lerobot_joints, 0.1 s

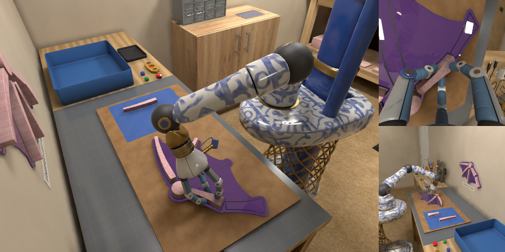R joints -58 64 -61 82 78 91 -94, 483 321 35, -30 40 -86, 24 91 34, 26, tips 0 -17 146, 22 13 147, -17 9 148. Torso joints 467. Camera 631 689 624, -20 -73 -65, -95 30 -4
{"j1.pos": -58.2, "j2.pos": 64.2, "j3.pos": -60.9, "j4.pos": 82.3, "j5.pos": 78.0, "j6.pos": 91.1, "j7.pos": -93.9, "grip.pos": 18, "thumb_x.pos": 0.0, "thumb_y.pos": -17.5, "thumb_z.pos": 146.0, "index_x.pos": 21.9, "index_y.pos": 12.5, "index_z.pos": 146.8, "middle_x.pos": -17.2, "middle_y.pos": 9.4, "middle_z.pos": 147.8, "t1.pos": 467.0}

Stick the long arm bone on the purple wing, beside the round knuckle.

{"j1.pos": -58.2, "j2.pos": 64.3, "j3.pos": -60.9, "j4.pos": 82.3, "j5.pos": 78.0, "j6.pos": 91.0, "j7.pos": -93.9, "grip.pos": 21, "thumb_x.pos": 0.0, "thumb_y.pos": -20.0, "thumb_z.pos": 145.9, "index_x.pos": 24.5, "index_y.pos": 14.0, "index_z.pos": 146.8, "middle_x.pos": -19.5, "middle_y.pos": 11.0, "middle_z.pos": 147.8, "t1.pos": 466.9}
